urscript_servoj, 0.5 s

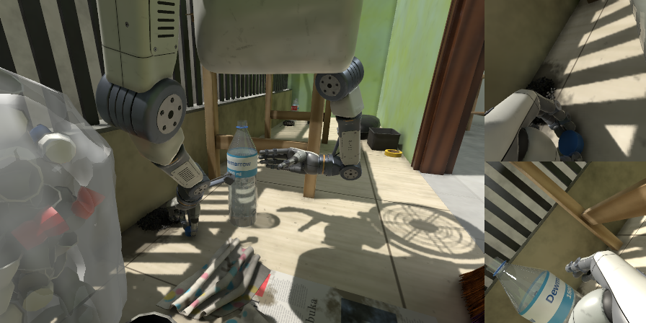R joints -35 6 36 30 148 -101 -69, 75 -255 203, 73 69 -1, 69 -73 0, 96, tips 15 -12 123, 21 106 124, 4 106 125, -13 107 122, -28 104 102. L joints 16 -3 -88 43 -29 -28 78, 269 -100 19, 0 1 -100, -80 60 0, 25, tips 15 -25 124, 24 -65 125, 5 -66 125, -10 -40 61, -21 -40 55. Torso joints 55. Camera -92 381 427, 36 -87 -33, -93 -38 -1
servoj([-0.6181, 0.0984, 0.6299, 0.5290, 2.5803, -1.7598, -1.2007]) # right
rq_move(0) # right
set_thumb([0.015, -0.012, 0.123]) # right
set_index([0.021, 0.106, 0.124]) # right
set_middle([0.004, 0.106, 0.125]) # right
set_ring([-0.013, 0.107, 0.122]) # right
set_little([-0.028, 0.104, 0.102]) # right
servoj([0.2795, -0.0599, -1.5312, 0.7579, -0.5118, -0.4921, 1.3555]) # left
rq_move(188) # left
set_thumb([0.015, -0.025, 0.124]) # left
set_index([0.024, -0.065, 0.125]) # left
set_middle([0.005, -0.066, 0.125]) # left
set_ring([-0.010, -0.040, 0.061]) # left
set_little([-0.021, -0.040, 0.055]) # left
set_torso([0.055])

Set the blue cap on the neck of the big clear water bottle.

servoj([-0.6224, 0.0984, 0.6294, 0.5465, 2.5799, -1.7508, -1.1924]) # right
servoj([0.3136, 0.1160, -1.5812, 1.3378, -0.2830, -0.8614, 1.1223]) # left
rq_move(226) # left
set_thumb([0.016, -0.041, 0.120]) # left
set_index([0.022, -0.057, 0.123]) # left
set_middle([0.006, -0.058, 0.123]) # left
set_ring([-0.010, -0.041, 0.057]) # left
set_little([-0.021, -0.041, 0.052]) # left
